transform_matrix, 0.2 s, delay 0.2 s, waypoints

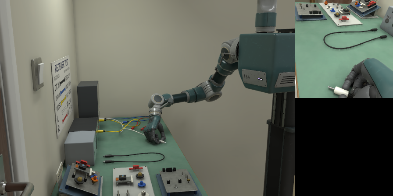R 369 -278 -4, -24 37 -89, 84 54 0, 1, tips 18 34 106, 19 57 107, 7 43 74, -10 40 66, -21 39 59. Base. Camera 874 922 495, -34 -92 -21, -94 35 -1
matrix: -0.486 0.839 -0.244 0.369 0.751 0.544 0.373 -0.278 0.446 -0.002 -0.895 -0.004; gripper: 0.001; thumb: 0.018 0.034 0.106; index: 0.019 0.057 0.107; middle: 0.007 0.043 0.074; ring: -0.010 0.040 0.066; little: -0.021 0.039 0.059
base: 0.000 0.000 0.000

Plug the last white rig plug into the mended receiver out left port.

matrix: -0.490 0.836 -0.248 0.374 0.747 0.549 0.375 -0.276 0.450 -0.002 -0.893 0.016; gripper: 0.000; thumb: 0.021 0.060 0.089; index: 0.024 0.034 0.090; middle: 0.007 0.043 0.069; ring: -0.010 0.040 0.060; little: -0.021 0.039 0.055
base: 0.000 0.000 0.001
